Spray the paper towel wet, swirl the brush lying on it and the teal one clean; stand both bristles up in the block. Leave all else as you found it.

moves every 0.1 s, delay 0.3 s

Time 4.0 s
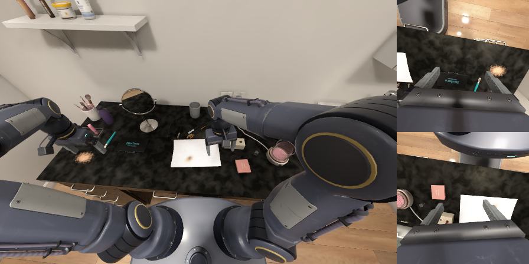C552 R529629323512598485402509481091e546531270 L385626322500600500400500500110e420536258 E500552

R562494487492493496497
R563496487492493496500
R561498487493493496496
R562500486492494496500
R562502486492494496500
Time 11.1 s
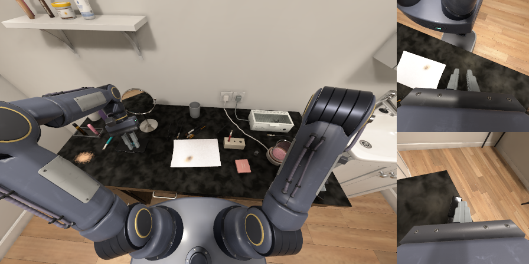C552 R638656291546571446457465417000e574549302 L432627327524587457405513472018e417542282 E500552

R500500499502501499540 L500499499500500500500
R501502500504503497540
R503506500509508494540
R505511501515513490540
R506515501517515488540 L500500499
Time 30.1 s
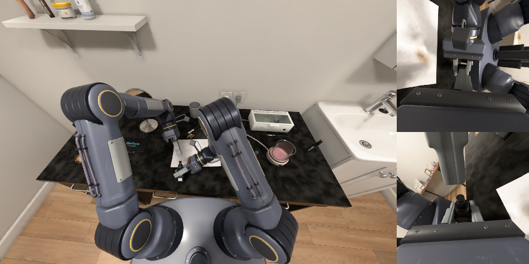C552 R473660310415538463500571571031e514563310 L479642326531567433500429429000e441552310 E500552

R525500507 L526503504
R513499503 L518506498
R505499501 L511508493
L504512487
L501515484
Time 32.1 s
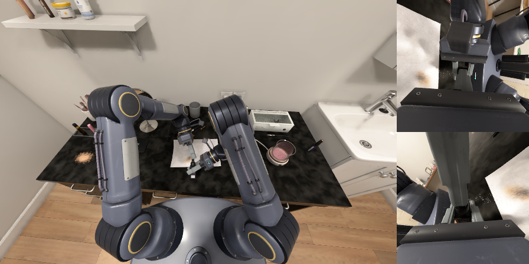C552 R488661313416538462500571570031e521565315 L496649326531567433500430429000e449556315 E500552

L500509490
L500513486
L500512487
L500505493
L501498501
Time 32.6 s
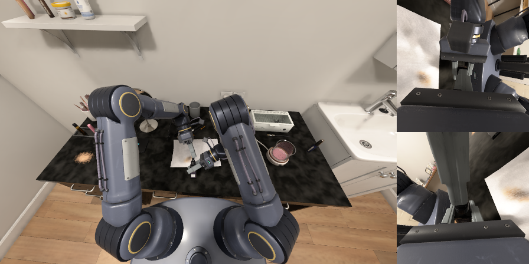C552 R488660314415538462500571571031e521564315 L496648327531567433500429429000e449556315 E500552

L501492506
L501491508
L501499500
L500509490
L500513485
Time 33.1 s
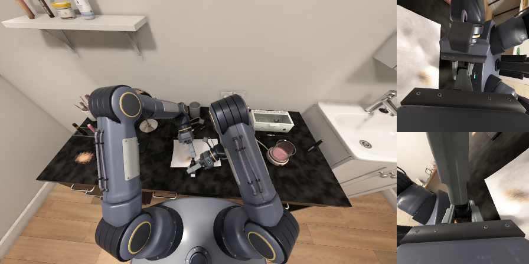C552 R488660315415538463500571571031e521564315 L496647327531567433500429429000e450556315 E500552

L500512487
L500505493
L500497501
L501492506
L501491508
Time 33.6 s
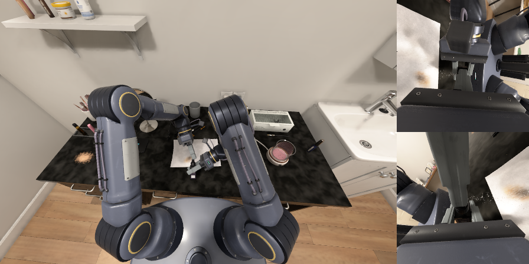C552 R488661313416538462500571570031e521565315 L496649325531567433500430429000e450556315 E500552

L500499500
L500509489
L500513485
L500512487
L500505494
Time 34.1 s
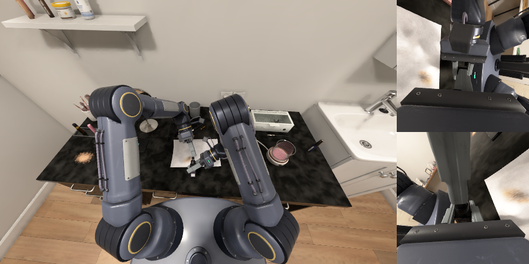C552 R488660315415538463500571571031e521564315 L496647327531567433500429429000e450556315 E500552

L501497501
L501492506
L501491507
L501499500
L500509490
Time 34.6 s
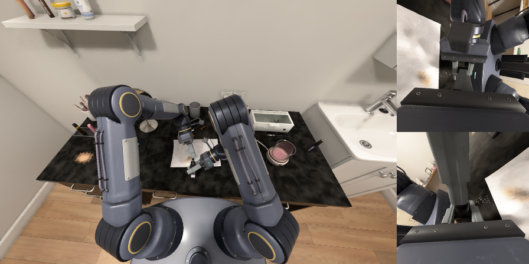C552 R488660314415538462500571570031e521565315 L496648326531567433500429429000e450556315 E500552

L500513485
L500512487
L500505493
L500497501
L500491508
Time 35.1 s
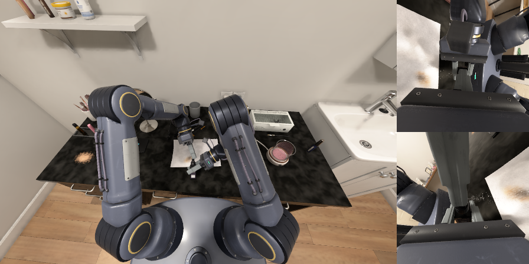C552 R488661314416538462500571570031e521565315 L496649325531567433500430429000e450556315 E500552

L501488511
L501490509
hold
L500498500
hold
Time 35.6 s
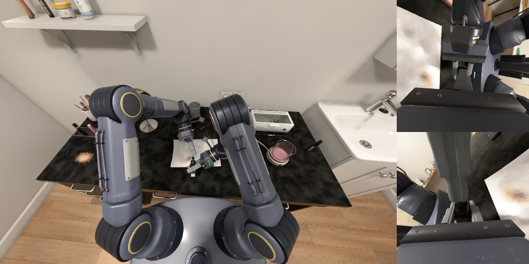C552 R488660315415538463500571571031e521564315 L496645329531567433500429429000e450556315 E500552

R501500498
R506499498500501498500 L499497502
R513499498499503495500 L497494505
R527498496498506489500 L495489509
R542497494498509484500e507479484 L494487512
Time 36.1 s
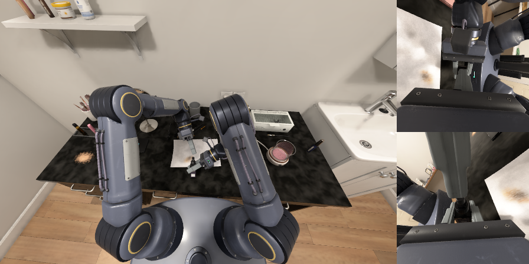C552 R488660315415538463500571571031e522564315 L496645330531567433500429429000e450556315 E500552

R553496493497512480500e507476480 L495489510
R559497492497514478500e508476478 L497492506
R564497492497516477500e509477477 L499495503
R566497492498517477500e507481478
R565498492499518478500e504485482
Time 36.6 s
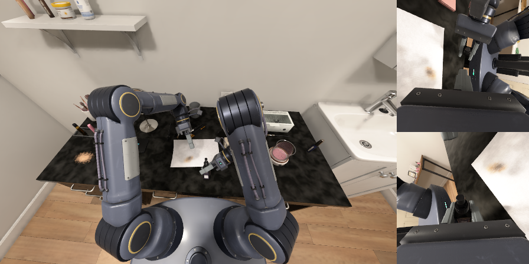C552 R505659313421555472525570567031e525556309 L494640334531567433500429429000e449556315 E500552

R566498492500519478500e503489486
R566499493500520479500e502493491
R566499493501521480500e503497496
R567499492503521481500e505500501
R568499492504522481500
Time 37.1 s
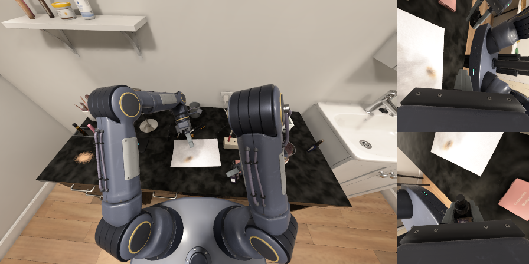C552 R539658309443582493569553549031e529546299 L493639336531567433500429429000e449556315 E500552

R567500493505522482500
R568499493506523483500
R567499493507522484500
R569500492509523484500e537498504
R569500492511523485500e544496500
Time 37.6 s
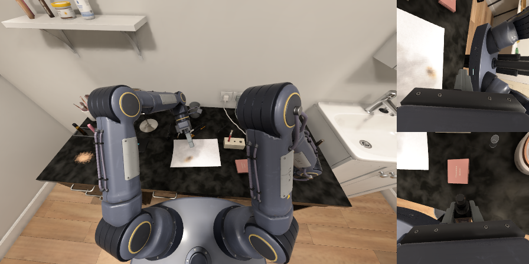C552 R573657306474595515596523518031e535545299 L493639336531567433500429429000e449556315 E500552

R568500492512523486500
R569500492513522486500
R568500491513522487500e552503490
R567500491515521488500e550512499
R567500492516521488500e550521507
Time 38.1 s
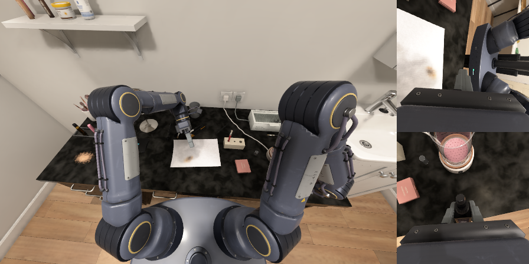C552 R612658302513592536597497474031e556543299 L493639336531567433500429429000e449556315 E500552

R568500491518520488500e551529511
R566501491519519488500e550535513
R562503491519517489500e548539510 L499500499
R558505491518515490500e545541507
R545510493515511493500e537539506
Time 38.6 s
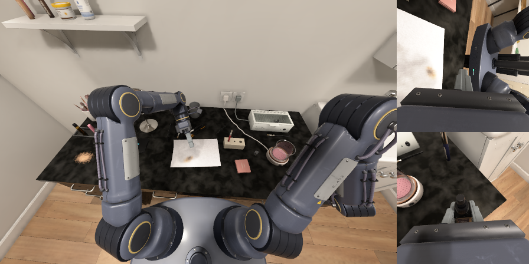C552 R647659298546574549579491439031e583550299 L493639336531567433500429429000e449556315 E500552

R530515496510507495500
R515516498505504497500
R505515499
R500510499
R499505499501500500529
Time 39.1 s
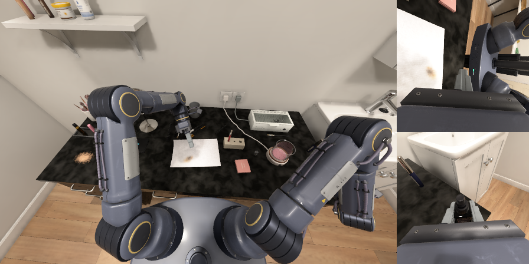C552 R670664295565554553563500423031e604570303 L493639336531567433500429429000e448556315 E500552

hold
hold
hold
hold
hold
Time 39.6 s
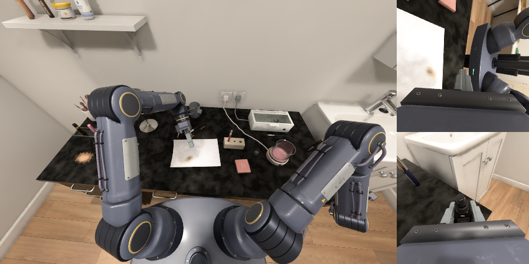C552 R671668295566553554563501422042e607575304 L493639336531567433500429429000e449556315 E500552

hold
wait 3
R498498499 L498499499
hold
hold
hold
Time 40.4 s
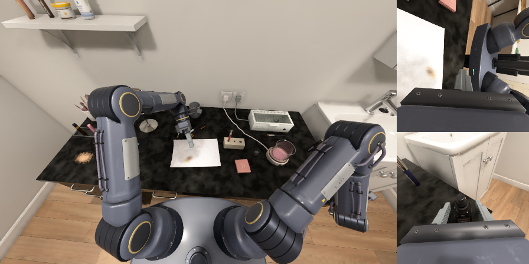C552 R671668295566553554563501422060e607575303 L493639336531567433500429429000e449556315 E500552

R497497498
R494493495
R488486490
R482481486498499499500
R479474483494497498500
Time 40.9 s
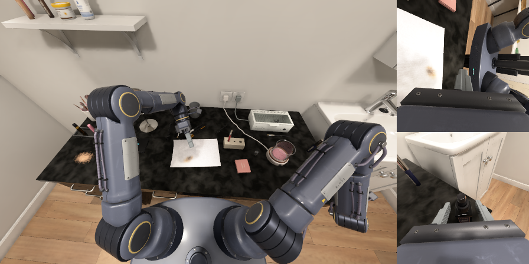C552 R670668294566553554563501422060e607575303 L493639336531567433500429429000e448556315 E500552

R477468483489493498494e476466491
R477464486479485496500e462460494
R478464491469477495489e449460498
R478467501464471494500e441469509
R480472511463467494495e441488523
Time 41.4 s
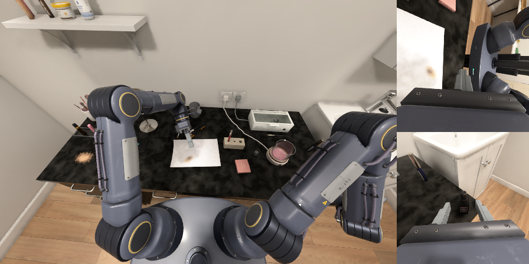C552 R661657287564556552566493426060e600563299 L493639336531567433500429429000e448556315 E500552

R482479522465466495500e445504533 L499500500
R483485530468466497495e451513535
R483492538472467499500e459518531
R484498542477469500496e467519526
R485503547480470501500e473520522
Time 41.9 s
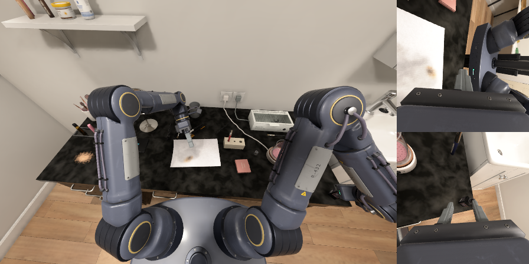C552 R651641290546579539588455485045e572551306 L493639336531567433500429429000e449556315 E500552

R485507551482470502497e479521520
R486510555483471503500e485522518
R486513560485471504500e490523517
R487515563487472505500e497524517
R487518567488472506500e503526517
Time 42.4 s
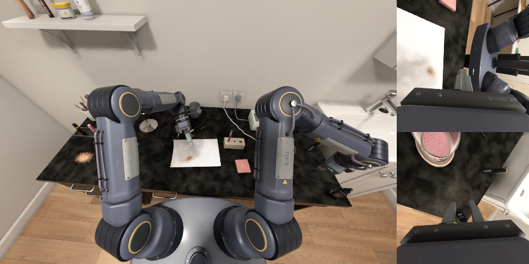C552 R643641313528593523576464553033e555561320 L493639336531567433500429429000e449556315 E500552

R487520570489472506500e510529516
R487522570491474506500e517532515
R489521566493477506500e523533513
R491519559495480506500e527533511
R494513540497486505500
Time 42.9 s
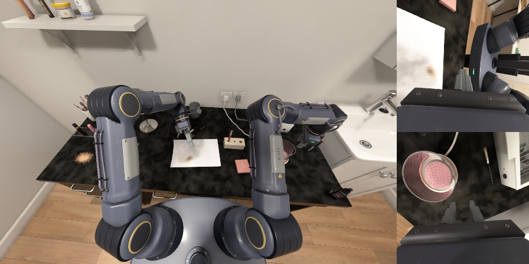C552 R635651351509599507535490593033e554575328 L493639335531567433500429429000e449556315 E500552

R496507524499491503500
R498502510500496501500
hold
hold
R500498499
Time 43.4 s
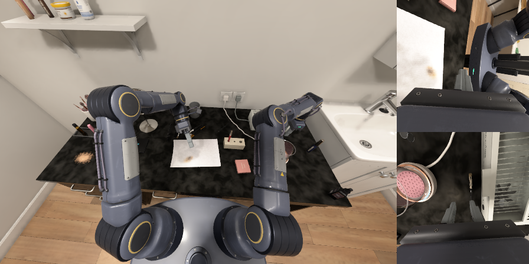C552 R631660374500600500508500600033e565589333 L493639335531567433500429429000e448556315 E500552

hold
R500498499
R501498499
hold
hold
hold
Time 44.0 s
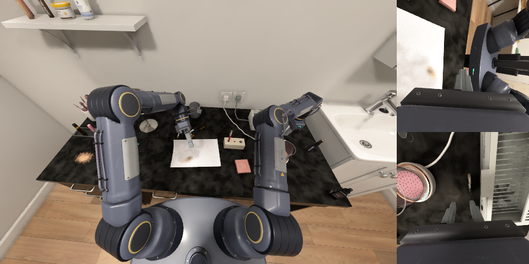C552 R631659375500600500509500600033e566589333 L493639335531567433500429429000e449556315 E500552

R500503501502500500496
R501509504504500500489
R503518507507500499500
R504525510510500499487
R504528510509500499500
R503527508507500499500e502514503
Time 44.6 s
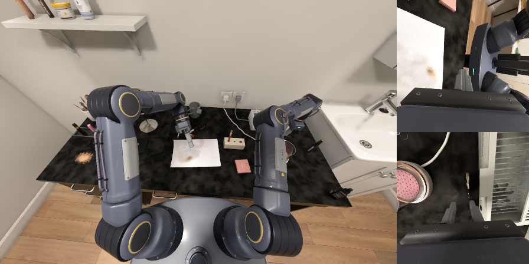C552 R632662376500600504509496600033e566590333 L493639335531567433500429429000e449556315 E500552

R501521505e501514503
R500515502e502513503
R500509501
R500505500
hold
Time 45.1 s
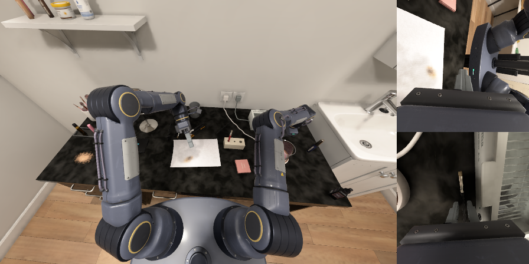C552 R634676380501599515508485598020e567595334 L493639335531567433500429429000e449556315 E500552

hold
hold
R500501500501500500480
R500500500
hold
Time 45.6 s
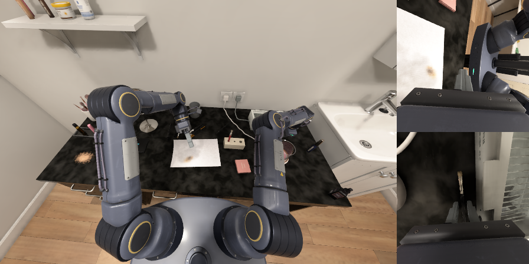C552 R634677381501599515508485598020e568597335 L493639336531567433500429429000e449556315 E500552

hold
R499500499
R499499499
hold
hold
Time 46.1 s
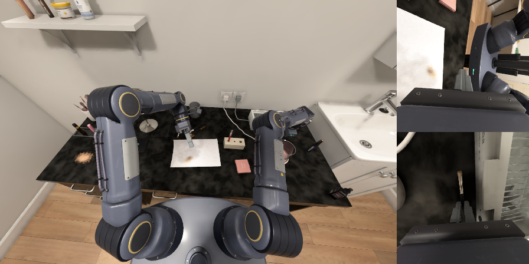C552 R634677381501599516509484598006e568597335 L493639335531567433500429429000e449556315 E500552

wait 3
R499500499
hold
hold
R499495498 L496502500502499497510
R499488497 L492505501505498494540
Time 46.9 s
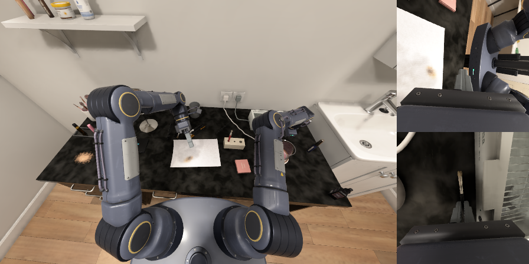C552 R634677381501599516508484598006e568597335 L493639335531567433500429429000e449556315 E500552

R498474495 L483510504510497488540
R498463493 L475516506515496482540
R495455492499498500500 L468523509520495478540
R491452491498494500500e491475493 L464528511524494476540
R479456489497485501500e484476493 L464531512525494477540e447513492
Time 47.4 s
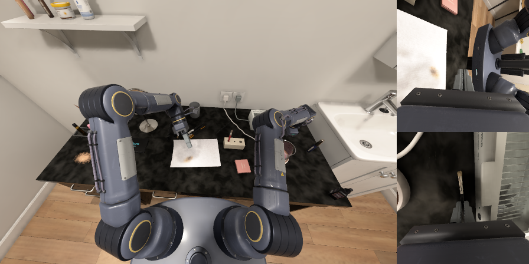C552 R634672380501599516508484598006e567593334 L489641336538569439495435424009e443555313 E500552

R466462487495476501500 L465534511525494479540
R453467486493467502500 L470535510523494483540
R444472485492460503500 L477535508520495487529
R439476484493456505500e467476487 L487534504515496491500
R438478483494455507500e468478486 L496530502509498495500
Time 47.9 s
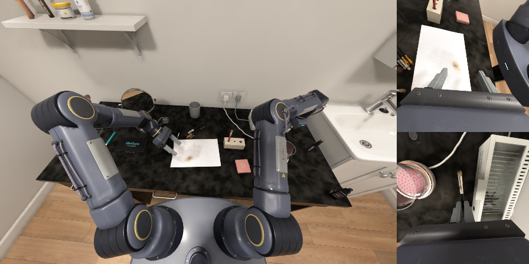C552 R625650375498599512488488599006e559578330 L472657342571565473486476404081e417559309 E500552

R438481483495455509500e472479484 L503523500
R436483483496454510500e475479482 L505517499
R437486484497455512500e479481481 L504510499
R438488484498456514500e483483482 L502504499
R437491484499456516500e486485482 L501503499
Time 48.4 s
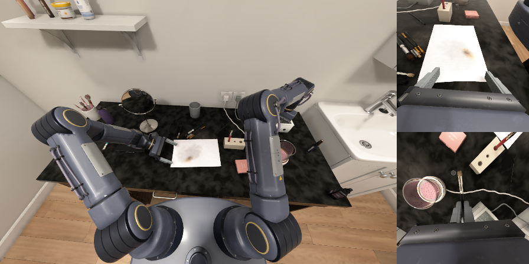C552 R595637367486599494422493563006e543565322 L466674345582557491489500401110e405573311 E500552

R438494484500457517500e488487483
R437496483501457519500e490488485
R438498484502458520500e493490487
R439500484504459522500e495493490
R437503484505459524500e495496493
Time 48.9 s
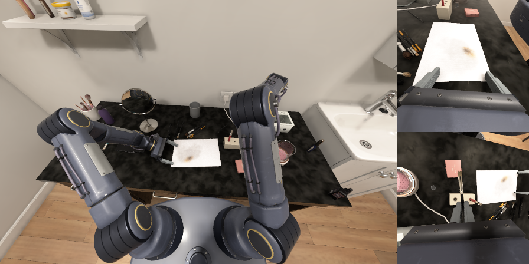C552 R561632359474593475405470488006e534555312 L467675345582557491489500401110e405575313 E500552

R438506484506461525500e495499497
R438508484506463526500e495503501
R439511484507465528500e495506505
R439513484508465529500e494510509
R441516485509467530500e494513512
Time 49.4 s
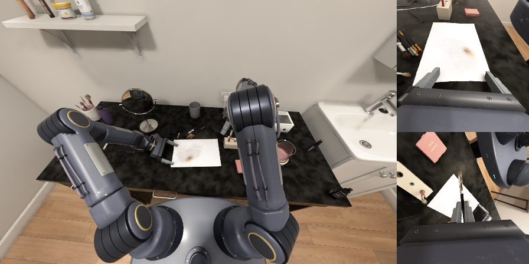C552 R528633350464583457458444429006e530552307 L467675345582557491489500401110e405575313 E500552

R441518485509469531500e492517515
R440521485510470533500e490522517
R441523486510472533500e488526518
R447526488510476530500e488529519
R455527489509481526500e488530517
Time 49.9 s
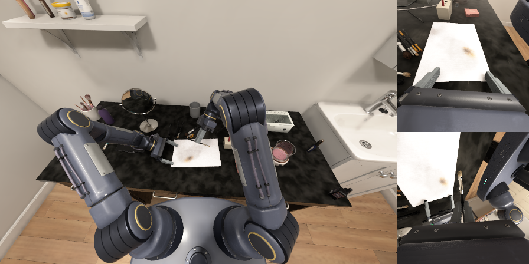C552 R499639343456570443530451418006e527557311 L467675345582557491489500401110e405575313 E500552

R468526493506488518500e489528514
R479524497503493511500e491524511
R490516500502498505500
R497510500
R500504499
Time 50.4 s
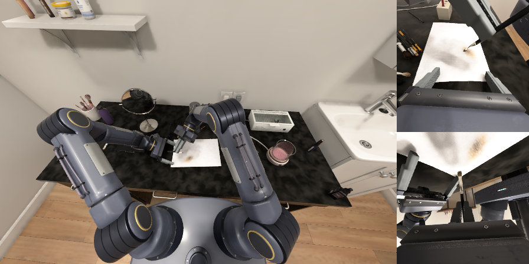C552 R470654336451554432580496440006e520571320 L467675345582557491489500401110e405575313 E500552

hold
hold
hold
hold
hold
